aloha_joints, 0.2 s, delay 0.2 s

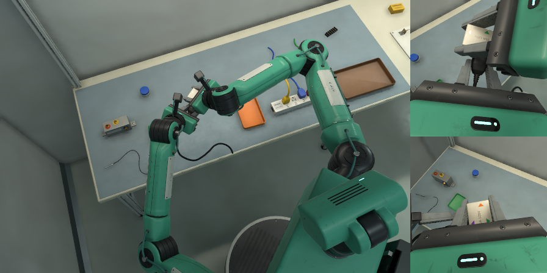R joints 84 54 -74 123 -136 91 65, 632 -273 309, 75 -18 -64, -11 -98 14, 40. L joints 69 0 -55 82 -104 71 -23, 602 -226 290, 4 -76 -64, -100 0 -7, 29. Torso joints 672. Camera 250 220 1315, 23 -34 -91, -87 -50 -4
[1.206, 0.003, -0.965, 1.435, -1.812, 1.232, -0.394, 0.26, 1.466, 0.946, -1.283, 2.140, -2.377, 1.589, 1.132, 0.36, 0.672]

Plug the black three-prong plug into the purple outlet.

[1.198, -0.014, -0.965, 1.435, -1.824, 1.197, -0.381, 0.00, 1.459, 0.928, -1.281, 2.151, -2.379, 1.590, 1.170, 0.27, 0.672]
